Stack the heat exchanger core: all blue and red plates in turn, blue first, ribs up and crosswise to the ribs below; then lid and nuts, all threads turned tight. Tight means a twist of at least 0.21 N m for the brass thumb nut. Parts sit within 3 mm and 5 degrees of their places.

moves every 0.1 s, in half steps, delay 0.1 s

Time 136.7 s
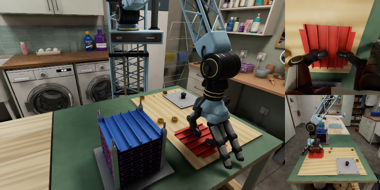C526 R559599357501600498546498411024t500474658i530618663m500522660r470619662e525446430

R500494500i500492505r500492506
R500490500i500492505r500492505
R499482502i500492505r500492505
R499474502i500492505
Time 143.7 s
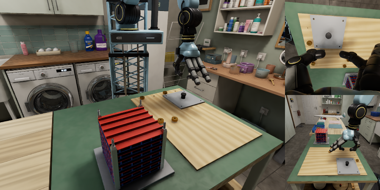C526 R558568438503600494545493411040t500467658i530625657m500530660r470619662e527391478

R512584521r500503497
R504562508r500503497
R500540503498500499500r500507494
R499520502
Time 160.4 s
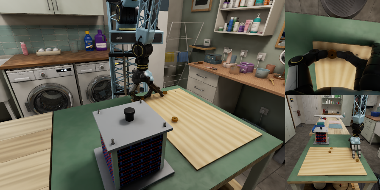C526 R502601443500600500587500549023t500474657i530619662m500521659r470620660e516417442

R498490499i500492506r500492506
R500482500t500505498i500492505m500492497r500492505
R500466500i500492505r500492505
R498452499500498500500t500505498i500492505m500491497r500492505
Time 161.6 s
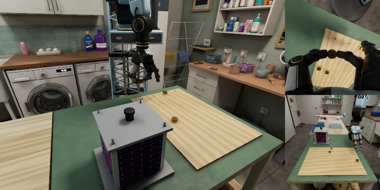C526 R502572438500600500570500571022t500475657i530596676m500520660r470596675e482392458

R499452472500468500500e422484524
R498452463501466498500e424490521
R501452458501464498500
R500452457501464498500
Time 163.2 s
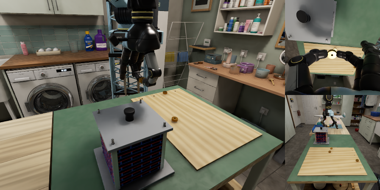C526 R501547364500600502450499587022t500475657i530595676m500520660r470595676e438417442

R502532484
R502520497
R502512501
hold
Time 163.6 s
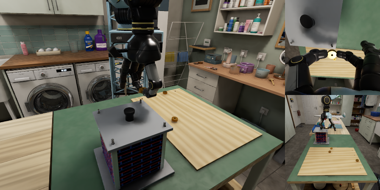C526 R501552360500600501451500587022t500475657i530595676m500520660r470595676e439423438

R500502500
hold
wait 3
R498502499
R497506498
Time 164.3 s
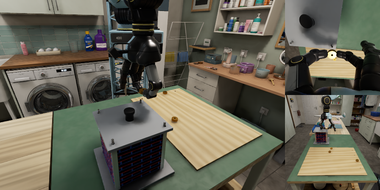C526 R501553360500600500451500587022t500475657i530595676m500520660r470595676e439423438

R495508496
R495508496
R494508498
R494508498
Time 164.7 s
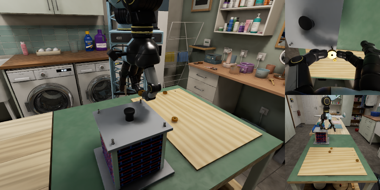C526 R500554360500600500451500587022t500475657i530595676m500520660r470595676e439424437

R495510496
R497510498
R498510499
R500510500
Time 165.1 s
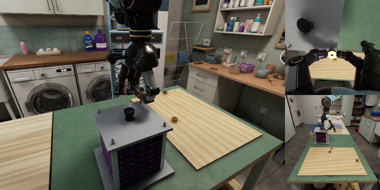C526 R499556359500600500451500587022t500475657i530595676m500520660r470595676e439425436

R500510500
R500510500
R500500500
hold
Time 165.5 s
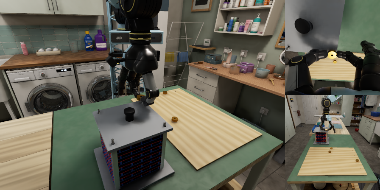C526 R499558359500600500451500587022t500475657i530595676m500520660r470595676e439426435

R500494500
hold
hold
hold
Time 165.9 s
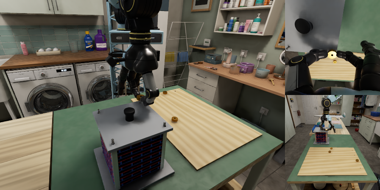C526 R499558359500600500451500587022t500475657i530595676m500521660r470595676e439426436

hold
R501500498
R500502497
R500506497
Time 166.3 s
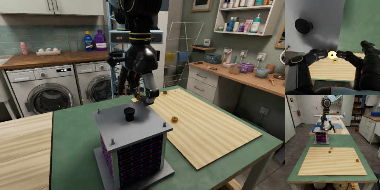C526 R499558359500600500451500587022t500475657i530595676m500521660r470595676e439426436

R501510498t500504499m500490495r500499501
R501512498
R501512498
R500498500
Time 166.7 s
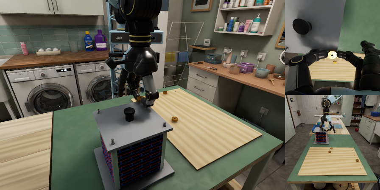C526 R499559359500600500451500587022t500475657i530595676m500521660r470595676e439427435

R501496498
hold
hold
hold
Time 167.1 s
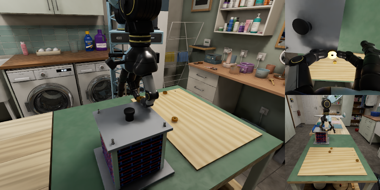C526 R499559359500600500451500587022t500475658i530595676m500521660r470595676e439427435

R501500498
R501500498500506500500
R502500497500532500500
R502500497500560500500t500505498m500489495
R503500500499578502500
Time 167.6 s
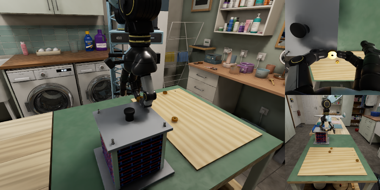C526 R499560359500600500466500594022t500475658i530595676m500521660r470595676e440426435

R503500500499590502500
R504500498500594500500
R504500498500594500500
R502502497502594501500
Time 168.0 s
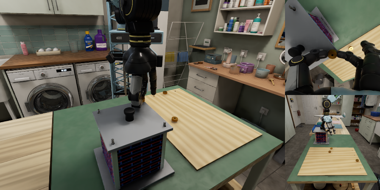C526 R499560359500600500531500595022t500476657i530595676m500521660r470594677e448420436

R502502497502596501500
R502502497500596500500
R502502497500598500500
R502502497500598500500
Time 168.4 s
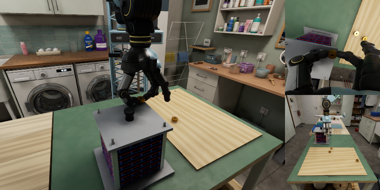C526 R499560359501600500586500551022t500476657i530595676m500521659r470594677e458416437

R504502495502598501500
R504502495502600501500
R502502494500596503500
R501502496499562502500
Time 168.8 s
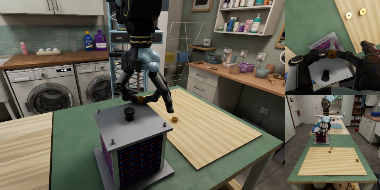C526 R500560359500600500598500480022t500475657i530595676m500520659r470594677e468413438

R501502496500524500500
hold
hold
R500500500
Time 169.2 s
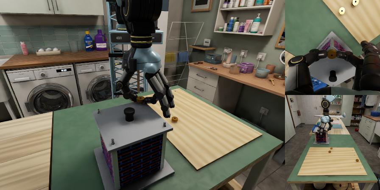C526 R500560359500600500592500461022t500474657i530595676m500520659r470594677e473412439

hold
hold
hold
R500500500
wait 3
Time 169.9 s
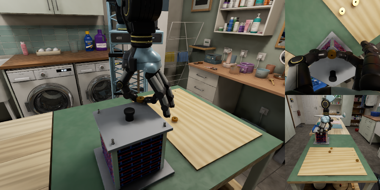C526 R500560359500600500592500462022t500474658i530595676m500520659r470594677e473411439

R500502497500496500500t500504498m500493497
R498502496500488500500t500501499m500498499
R500502497500472500500t500499500m500500501
R500502497500454500500m500501500
R498502499500430500500t500499500
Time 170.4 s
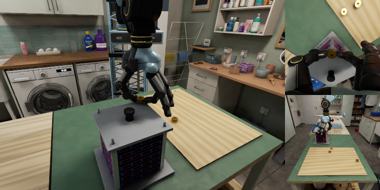C526 R500560359500600500596500472024t500473658i530595676m500520659r470594677e471412439

R500502500501410498500t500499500m500501500
R499500502501402498500t500497500m500503500
R500498500500404500500t500496500m500504500
R500500500498404499500t500497500m500503499
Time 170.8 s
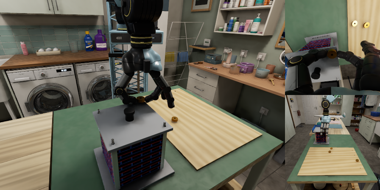C526 R500560359500600500597500524026t500472658i530595676m500522660r470594677e462415437

R500500500500404497500t500499500i500510495m500503500r500510495
R497500500500406500500t500501500i500519490r500517491
R499500502500406500500i500522486r500517490
R502500501500408500500m500501501r500516489
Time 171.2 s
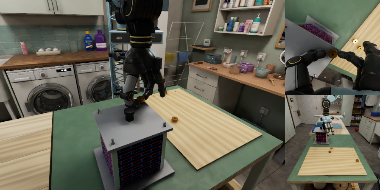C526 R500560359500600500556500583033t500470657i530600674m500526659r470600674e453419436

R498500499500410500500i500510492r500514489
R498502499500410497500i500511491r500511492
R500500500500412497500
R499500502500444500500i500505496r500503497
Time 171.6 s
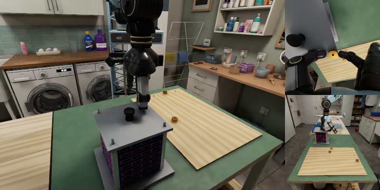C526 R500560359500600500480500598033t500471657i530620661m500527660r470621660e444424435

R500500500500480500500r500501499
hold
Ri500501499
Rt500501501m500498500
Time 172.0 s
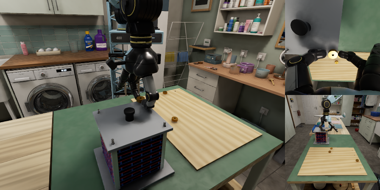C526 R500560359500600500456500590033t500471657i530623659m500527660r470625657e441426435

Rt500505501m500495500
Rt500505500m500495500
Rm500495500
Rt500503500m500501500
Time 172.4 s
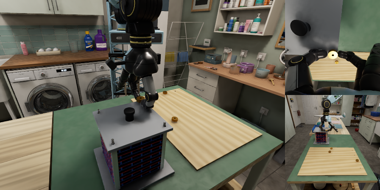C526 R499560359500600500456500590027t500474658i530623659m500524660r470625657e441426435

Rt500498500m500499499
Rt500500499i500501499m500495498r500498502
Rt500502498i500497502m500491496r500493506
R500500500500504500500t500505497i500493506m500489495r500493506
R501498498500528500500t500504498i500492506r500492506
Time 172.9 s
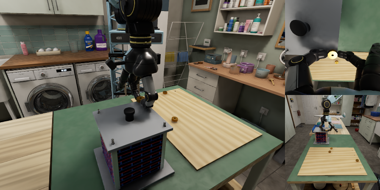C526 R499560359500600500457500590024t500475657i530619662m500522660r470621660e441426435

R501498498500556500500t500505498i500494505m500490496r500492506
R501498498499578502500i500495504r500492506
R503498500499590502500i500493504r500492505e538478503
R503498500502596501500i500496502r500492505
